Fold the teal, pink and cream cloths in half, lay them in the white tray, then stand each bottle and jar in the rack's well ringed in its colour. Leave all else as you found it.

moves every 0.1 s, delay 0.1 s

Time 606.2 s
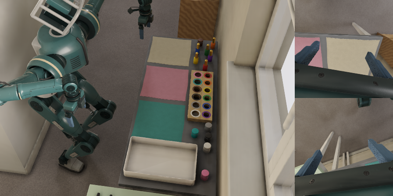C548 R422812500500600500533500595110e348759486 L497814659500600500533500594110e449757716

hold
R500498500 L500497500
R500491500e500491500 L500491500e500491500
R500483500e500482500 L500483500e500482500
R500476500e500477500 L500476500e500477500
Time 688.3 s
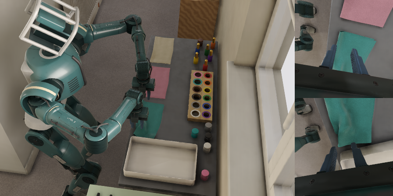C548 R489840504504600499599496484035e454771439 L496840551504600499599496484034e483775626

R497526501500500499500 L496525501
R498524501 L498524501
R499520500 L499520500e500507499
R500514500 L500515500e501502497
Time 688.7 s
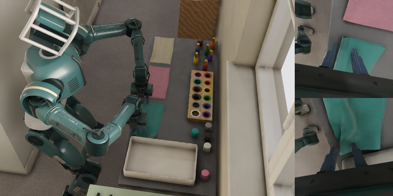C548 R488849505505600499599495484035e454775439 L495849552505600499598495483034e482780626

R500507500 L500507500e500503499
R500503500 Le500501499
hold
L500500500
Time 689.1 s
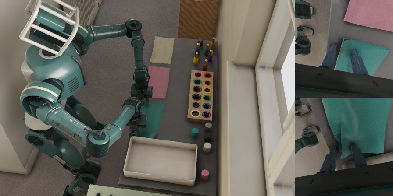C548 R488852505505600499599495484035e454777439 L495852552505600499598495483034e483780625

hold
R500501500 L500501500
R500502500 L500502500
R500503500 L500503500
R500502500 L500503500
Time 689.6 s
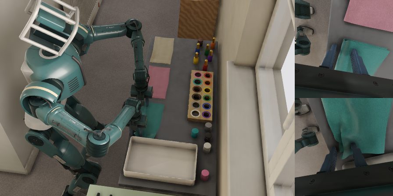C548 R488853505505600499599495484035e455777439 L495853552505600499598495483034e482781625

R500502500 L500503500
R501503500
R501504500
hold
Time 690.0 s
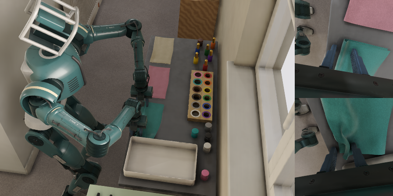C548 R488854505505600499599495484034e455778440 L495853552505600499598495483034e482781625

R500504500
hold
hold
R500503500500500500466 L500503500500500500466
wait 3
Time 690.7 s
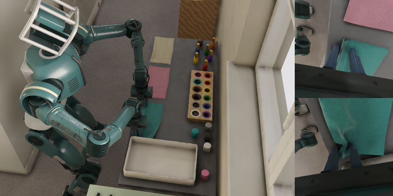C548 R489854505506600499598494484016e455778440 L495853552506600499598494483017e483781625

R499503499
L500503500
R501504499
R500502499 L502502500
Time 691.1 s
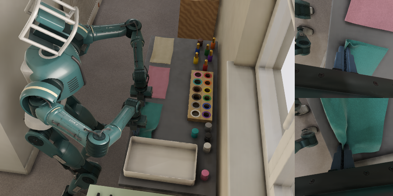C548 R488853505506600499598494484003e455778440 L494853552505600499598495483002e482781625

hold
R500503499
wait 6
L502503500
hold
hold
hold
R501504499 L502502500
hold
R500503499
hold
hold
R501498499500500501500 L503497500
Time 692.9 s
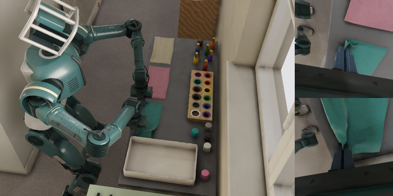C548 R488853505506600499598494484003e455778440 L494853552505600499598495483002e483781625

R502492498500500502500 L505492500500500501500
R504484498500500503500 L507485499501500502500
R504478499500500503500 L507480499501499503500
R504475499500500503500 L507476498501499503500
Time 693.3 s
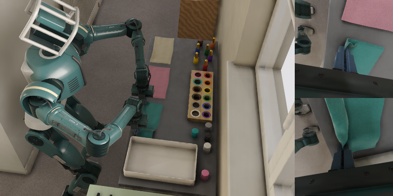C548 R489849504502600499599497484003e455775439 L497848551503600500599497483002e483778624

R504476498500500503500 L507476498500500503500
R505476499 L507476498
R505476499 L506476499
R505476499 L505476499
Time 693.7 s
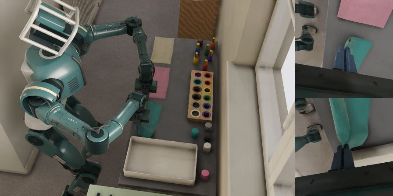C548 R491838504500600500599500484003e455770439 L500838551500600500599500484002e483774624

R506476499 L505476499
R505476499 L506476499e500487499
R505476499 L506476499e500485498
R504476499500501500500 L507476499500501500500
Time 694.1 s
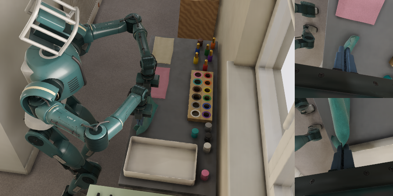C548 R494828503499600500599500484003e454766440 L502828550500600500599500484002e483768623

R504476500500503500500 L508477498500502500500
R502478500500505500500 L510478498500505500500
R500479500500508500500 L512479497500508500500
R499480501500509500500 L514479497500509500500
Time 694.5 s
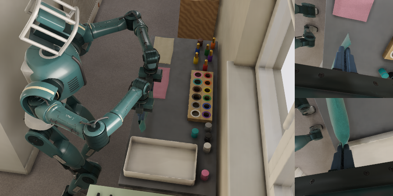C548 R495818503500600500598500478003e454761440 L506818550500600500598500478002e484764621

R499482501500510500500 L515480497500509500500
R499485502500510500500 L515484497500510500500
R499487502500511500500 L514488496500511500500
R498490502500511500500e499491502 L514490495501512500500
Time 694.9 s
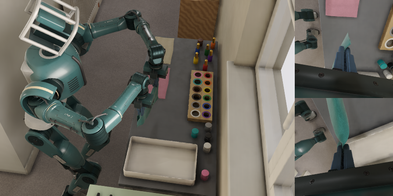C548 R494811504500600500593500464003e454758441 L512810548500600500594500465002e484762617

R497492503500511500500e499491502 L514492494500512500500
R497494503500511500500 L513494494500511500500
R497496503500512500500 L513496494500511499500
R497498503500512500500 L513498493500511499500
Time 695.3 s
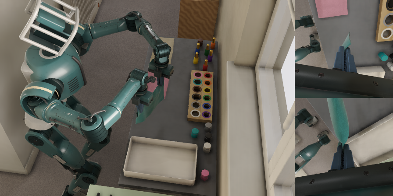C548 R493807505500600500586500449003e453755441 L518807546499600500586501449002e485761612

R497498503500511500500 L512499492500511500500
R496499503500511500500 L512499492500512500500
R496500503500512500500 L511500492500512500500
R497500504500512500500 L511500491500511500500
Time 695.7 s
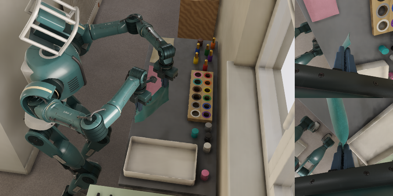C548 R492807506500600500576500435003e453754442 L523806542500600500576500435002e486761606

R498500504500511501500 L511500492500511499500
R498500505500511501500 L510500492500512499500
R498500506500512500500 L510500492500512500500e500497486
R498500506500512500500 L510500492500511500500
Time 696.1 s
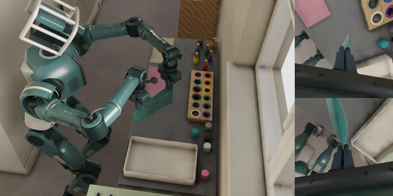C548 R491806508499600500564500423003e454753443 L527807539500600500564500423002e487761600

R499501506500511500500 L510499492500511499500
R500500507500511500500 L510500491500511499500
R500500508500511500500 L510500491500511500500
R500500508501511500500 L509500491500511500500
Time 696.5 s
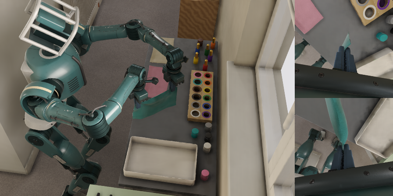C548 R491807511499600500550500413003e455752446 L532806535500600500551500414002e487761593

R500500507501511500500 L508500491500511500500
R500500506500509500500 L507500493500509500500
R500500504500507500500 L505500495500507500500
R500500502 L503500498
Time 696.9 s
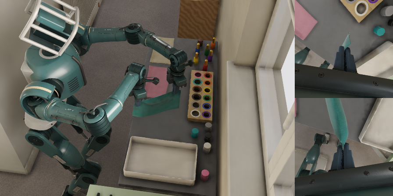C548 R491807514499600500537501407003e456752447 L535806532500600500538501407002e486761587

L501500499500501499500
hold
hold
hold
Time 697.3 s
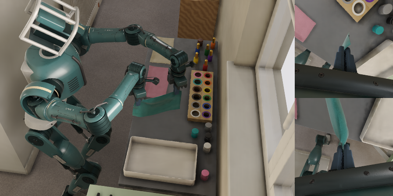C548 R491807514499600501535501406003e456752447 L535806531500600500536500407002e486761587

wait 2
B500500499
B503499492
B509499480
B515498465
B521498451
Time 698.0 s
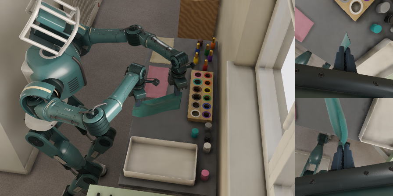C548 R492807510499600501532501405003e454752443 L537806525501600500532500405002e491761581

B525497441
B529497432
B531496428
R500500500 B532496426
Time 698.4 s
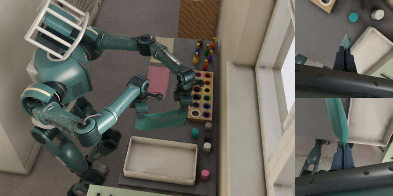C548 R495807488499600501514501401003e445752428 L542806495500600500514500401002e508761556

B531495427
B529496431
B526497438
R500499500499501500500 B521498448
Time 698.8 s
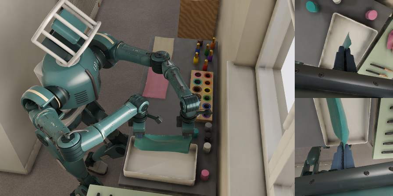C548 R493807465500600501495501400003e435752418 L541806463500600500496500400002e518761534

R500499501 B516498460
B510499475
B505499490
R500500501
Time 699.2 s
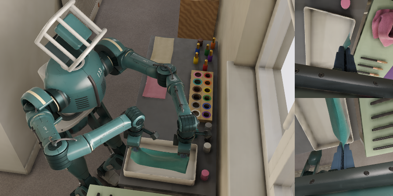C548 R490807450500600500482500402003e426752411 L537807442501600500483501401002e523761515

hold
L500500500
hold
hold
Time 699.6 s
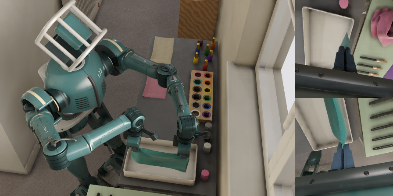C548 R490807451500600500482500402003e426752411 L537806443501600500483500401002e523761516

hold
hold
hold
hold
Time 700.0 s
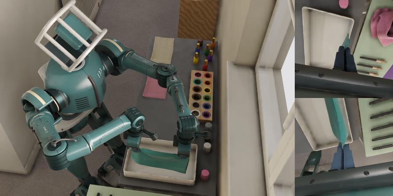C548 R490807451500600500482500402003e426752411 L537806443500600500483500401002e523761516

hold
hold
hold
hold
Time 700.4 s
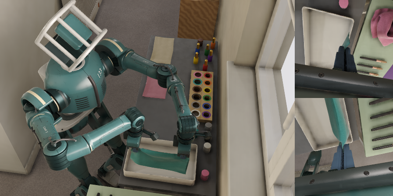C548 R490807451500600500482500402003e426752411 L537806443500600500483500401002e523761516

hold
hold
hold
hold
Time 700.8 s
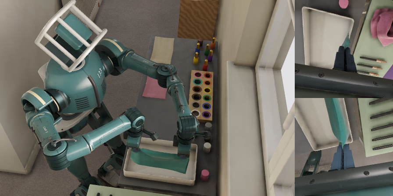C548 R490807451500600500482500402003e426752411 L537806443500600500483500401002e523761516

hold
hold
hold
hold
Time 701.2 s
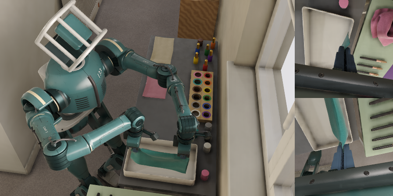C548 R490807451500600500482500402003e426752411 L537806443500600500483500401002e523761516

hold
R500503500 L500503500
R500507499 L500507499
R501512498 L501512499
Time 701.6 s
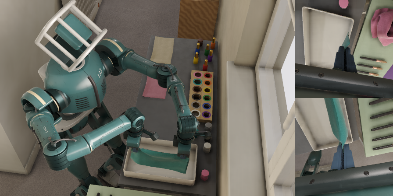C548 R490807451500600500482500402003e426752411 L537807443501600500483500401002e523762516

R501515498500499500500 L501515499
R501517498 L501517499
R501517498 L501517499
R501516498 L500517499
